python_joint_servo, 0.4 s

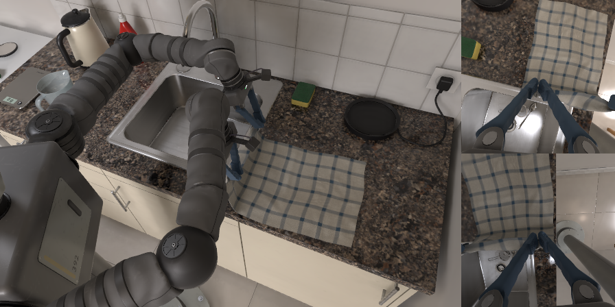R joints 103 -14 -93 74 -123 112 -106, 468 190 1042, 18 -7 -98, -38 -92 0, 2. L joints 82 71 -71 110 -123 94 167, 554 363 1046, 38 -16 -91, -40 -92 -1, 2. Camera 481 -324 1824, -2 60 -80, 99 -8 -8
right.servo_j([1.797, -0.240, -1.620, 1.299, -2.146, 1.946, -1.853])
right.gripper.move(0.002)
left.servo_j([1.432, 1.245, -1.239, 1.918, -2.150, 1.639, 2.910])
left.gripper.move(0.002)

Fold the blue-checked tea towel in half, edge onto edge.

right.servo_j([1.566, -0.277, -1.631, 1.341, -2.160, 1.839, -1.692])
right.gripper.move(0.004)
left.servo_j([1.274, 1.354, -1.314, 2.006, -2.171, 1.548, 2.929])
left.gripper.move(0.004)
